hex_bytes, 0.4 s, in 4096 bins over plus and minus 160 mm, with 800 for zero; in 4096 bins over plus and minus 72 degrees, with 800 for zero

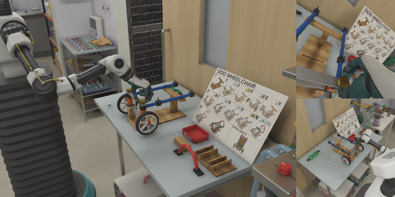R -56 563 1207, 0 100 0, 98 0 18, 22, tips 15 28 124, 24 65 125, 6 66 125, -10 40 60, -21 40 54. Base. Camera 734, -2 42 91, 100 5 0

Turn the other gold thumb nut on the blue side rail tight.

8008008007FF800CD2EC17FF8357F97FE7F17FB8017F07FE80180D7E07FC80B7F1800800800
